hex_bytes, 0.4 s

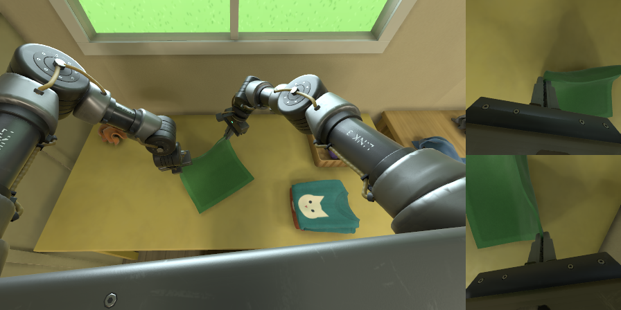R -24 684 537, -35 94 -2, -59 -21 78, 3. L -211 684 392, -10 93 36, 96 0 26, 3. Base. Head -6 57. Camera 1606, 0 84 54, 100 0 0

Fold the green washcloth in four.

8496C479A76D7E581FFFF6D881F7577E77FF830FBD800800800800800
